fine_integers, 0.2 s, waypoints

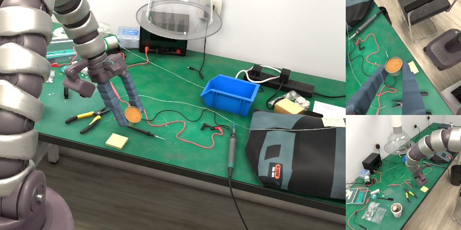R 547 -69 78, -8 -45 -89, -90 41 -12, 50. Camera -548 -429 979, 78 16 -60, 26 -96 8
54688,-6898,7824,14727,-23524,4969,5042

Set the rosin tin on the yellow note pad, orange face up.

52638,-5063,7306,15144,-21597,5148,4076
